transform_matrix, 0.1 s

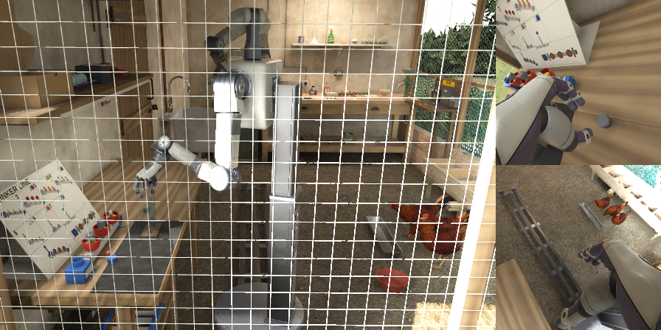R 300 -251 1350, 38 -8 -92, -61 -77 -18, 96, tips 15 -12 123, 21 106 124, 4 106 125, -13 107 122, -28 104 102. L 430 273 942, 0 0 -100, -55 -84 0, 38, tips 16 -21 124, 24 -74 125, 6 -73 125, -10 -40 66, -21 -39 59. Base. Camera -456 1618 1571, 29 -91 -31, -95 -31 1
right matrix: 0.699 -0.606 0.379 0.300 -0.627 -0.774 -0.081 -0.251 0.343 -0.181 -0.922 1.350; gripper: 0.096; thumb: 0.015 -0.012 0.123; index: 0.021 0.106 0.124; middle: 0.004 0.106 0.125; ring: -0.013 0.107 0.122; little: -0.028 0.104 0.102
left matrix: 0.836 -0.548 -0.001 0.430 -0.548 -0.836 0.002 0.273 -0.001 -0.001 -1.000 0.942; gripper: 0.038; thumb: 0.016 -0.021 0.124; index: 0.024 -0.074 0.125; middle: 0.006 -0.073 0.125; ring: -0.010 -0.040 0.066; little: -0.021 -0.039 0.059
base: 0.000 0.000 0.000

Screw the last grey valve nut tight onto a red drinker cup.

right matrix: 0.699 -0.606 0.379 0.300 -0.628 -0.774 -0.081 -0.251 0.342 -0.181 -0.922 1.350
left matrix: 0.836 -0.549 -0.002 0.432 -0.549 -0.836 0.001 0.272 -0.002 0.000 -1.000 0.932; thumb: 0.016 -0.020 0.124
